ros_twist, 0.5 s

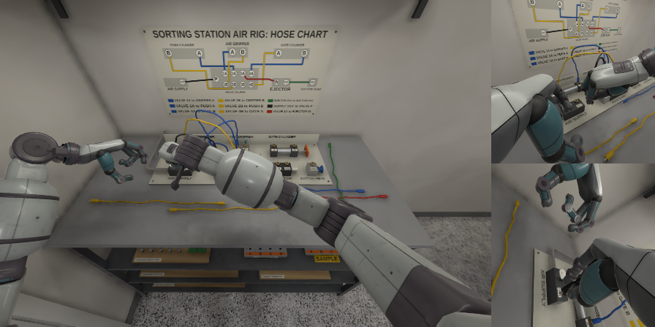R 650 251 132, 45 0 -89, 48 84 24, 0, tips 18 47 153, 37 67 156, 8 60 152. L 580 376 171, -9 -53 -84, -96 28 -8, 35, tips 23 -20 140, 23 -96 141, 8 -54 93. Base. Head 0 45. Camera 116 0 666, 71 0 -71, 0 -100 0

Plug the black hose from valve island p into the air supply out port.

right_twist: {linear: {x: 0.096, y: 0.009, z: -0.015}, angular: {x: 0.06, y: 0.15, z: -0.36}}
right_gripper: {position: 0.000}
right_thumb: {thumb_x: 0.000, thumb_y: 0.000, thumb_z: 0.000}
right_index: {index_x: 0.000, index_y: 0.000, index_z: 0.000}
right_middle: {middle_x: 0.000, middle_y: 0.000, middle_z: 0.000}
left_twist: {linear: {x: -0.017, y: 0.098, z: -0.086}, angular: {x: 0.65, y: -0.12, z: 0.17}}
left_gripper: {position: 0.035}
left_thumb: {thumb_x: 0.000, thumb_y: 0.000, thumb_z: 0.000}
left_index: {index_x: 0.000, index_y: 0.000, index_z: 0.000}
left_middle: {middle_x: 0.000, middle_y: 0.000, middle_z: 0.000}
cmd_vel: {linear: {x: 0.000, y: 0.000}, angular: {z: 0.000}}
head: {pan: 0.00, tilt: 0.00}
